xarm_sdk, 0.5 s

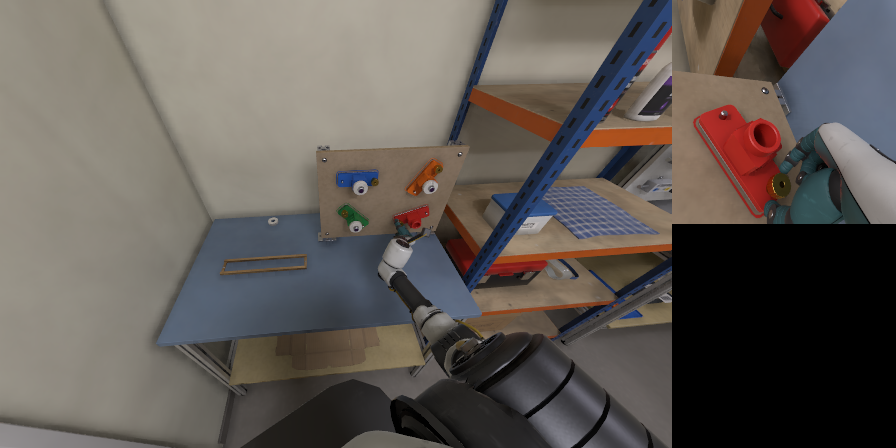R 505 -593 946, 91 -42 0, -29 -62 -73, 19, tips 15 23 124, 15 71 125, 6 44 74, -10 40 66, -21 39 60. Base. Head -30 42. Camera 64 -47 1544, 64 -37 -67, -50 -87 0
arm.set_servo_cartesian([505.4, -592.9, 946.3, -90.2, -43.2, -114.4])
arm.set_gripper_position(169)
arm.move_thumb(15.0, 23.0, 123.9)
arm.move_index(14.9, 70.5, 125.0)
arm.move_middle(6.4, 43.7, 73.8)
arm.move_ring(-9.5, 40.1, 66.2)
arm.move_little(-21.2, 38.8, 59.9)
base.move(0.0, 0.0, 0.0)
head.move(-29.9, 41.9)

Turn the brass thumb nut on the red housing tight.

arm.set_servo_cartesian([505.3, -593.1, 946.3, -90.2, -44.5, -114.8])
arm.set_gripper_position(114)
arm.move_thumb(15.0, 27.0, 123.9)
arm.move_index(14.9, 66.5, 125.0)
arm.move_middle(6.3, 43.7, 73.2)
arm.move_ring(-9.6, 40.1, 65.5)
arm.move_little(-20.7, 39.1, 60.1)
